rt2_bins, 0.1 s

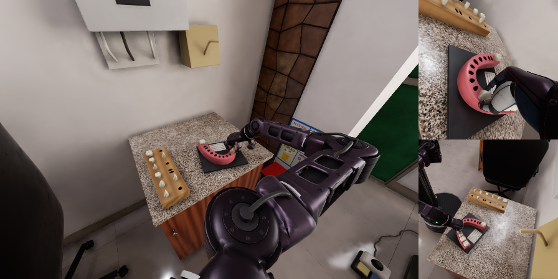R 157 -593 70, 0 -11 -99, 99 -11 1, 14, tips 12 21 104, 13 58 106, 6 36 61, -8 34 53, -18 33 49. Base. Head -69 39. Camera 80 -83 543, 29 -72 -63, -93 -37 0

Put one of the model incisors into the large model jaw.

0 128 128 135 128 128 128 198 128 127 128 128 129 128 128 128 128 128 128 128 128 128 128 128 128 128 128 128
